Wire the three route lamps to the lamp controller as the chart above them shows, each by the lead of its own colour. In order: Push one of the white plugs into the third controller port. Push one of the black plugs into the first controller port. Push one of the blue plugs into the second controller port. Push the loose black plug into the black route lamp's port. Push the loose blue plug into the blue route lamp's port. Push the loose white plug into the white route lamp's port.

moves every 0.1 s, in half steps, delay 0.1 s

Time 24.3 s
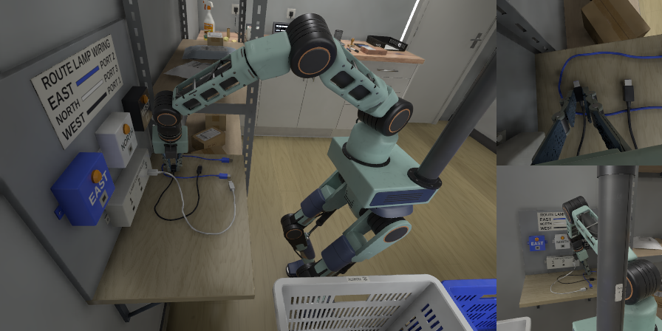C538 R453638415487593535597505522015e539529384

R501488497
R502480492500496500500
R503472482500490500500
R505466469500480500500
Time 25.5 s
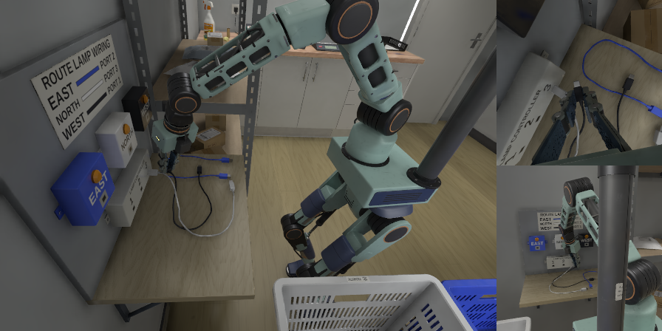C538 R455622395470592524568503574015e553513385

R517474385491444501500
R510490417497450502500
R506506433497452499500
R508506432499454498500
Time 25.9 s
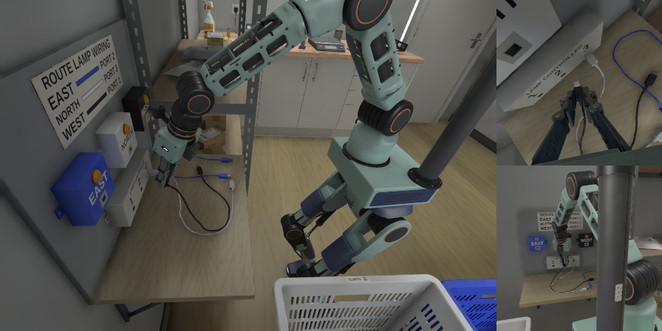C538 R458618374464593508534505594015e557508387

R508506432499454498500
R504510441499460498500e485504521
R496512455498468501500e481510519
R492514467498476501500
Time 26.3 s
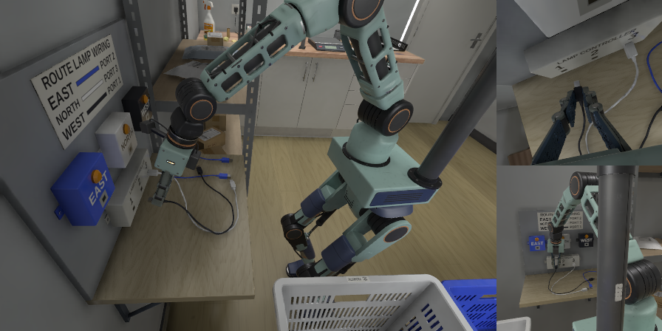C538 R460620360464593496503506600015e555508391

R489514478500486500500
R489512490500494500500
R492508498
R496504500
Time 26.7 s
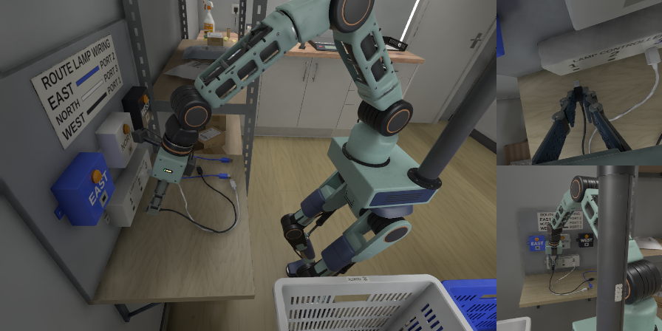C538 R457623356464593492493506600015e552511392

hold
hold
hold
R497498502
R492498502
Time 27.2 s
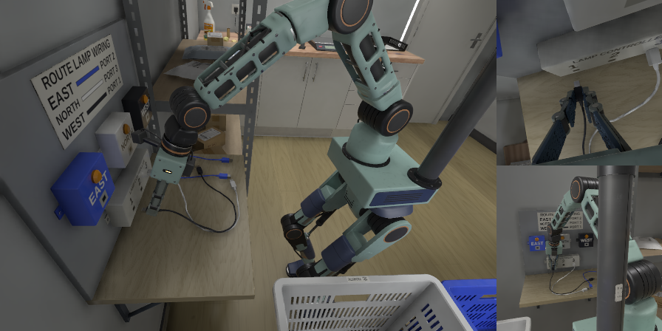C538 R457623356464593492493506600015e551511392

R486500504500498500500
R481500504
R481500504
R483500503
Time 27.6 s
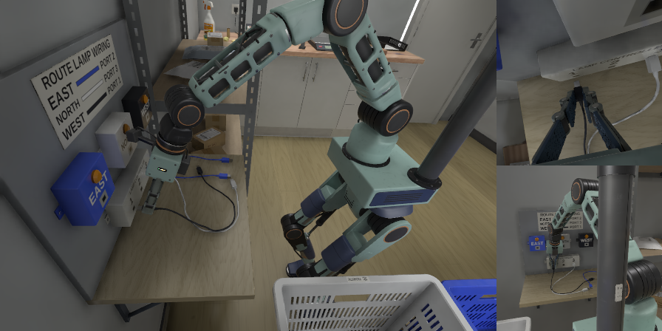C538 R454623357464593492492506600015e550512393

R484500500498500501500
R486500499
R485500498
R481502500501500502500
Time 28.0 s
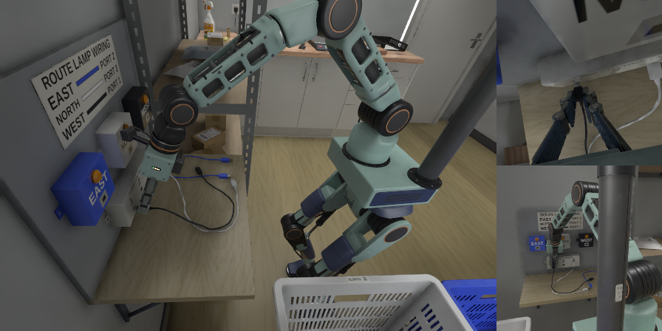C538 R451623357464593491492507599015e548514393

R480502498499500503500
R477502497
R478502499500500504500
R478502499
